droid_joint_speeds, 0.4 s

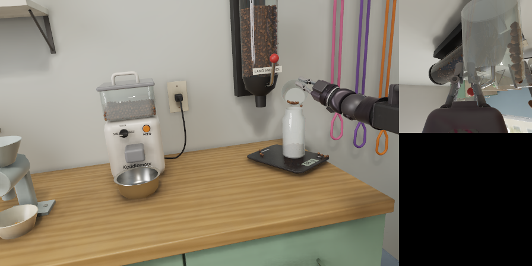R joints -44 96 112 -50 31 5, 613 649 254, 35 88 33, -51 47 -72, 6. Torso joints 590. Camera -370 373 378, 79 56 -27, 56 -83 -8

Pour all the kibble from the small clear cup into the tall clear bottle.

[-0.02, 0.003, 0.003, 0.22, -0.17, 0.06, 1.00, -0.006]
